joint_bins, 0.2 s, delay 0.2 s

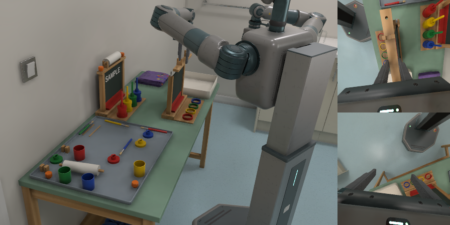R joints 104 75 -90 131 -79 97 -123, 423 -385 1109, 1 0 -100, 0 100 0, 128. L joints 102 2 -103 72 105 -82 11, 652 -78 1070, 1 1 -100, 84 54 1, 31. Torso joints 770. Base. Camera -665 1206 1671, 66 -60 -46, -65 -76 6

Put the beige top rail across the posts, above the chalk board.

128 128 128 128 128 128 128 255 127 129 128 124 128 127 123 42 128 128 128 128
